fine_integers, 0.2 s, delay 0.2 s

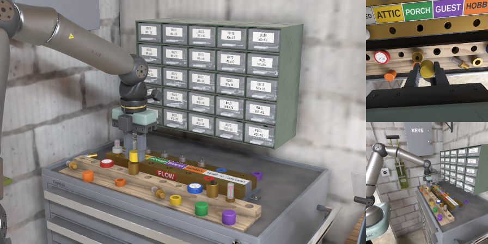R 534 51 80, 0 0 -100, -2 -100 0, 29. Camera -329 -656 493, 81 52 -28, 54 -84 0
53449,5122,7953,31413,-341,-28,2908

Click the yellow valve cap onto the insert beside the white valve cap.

62075,9167,7732,31425,-347,-1,2305
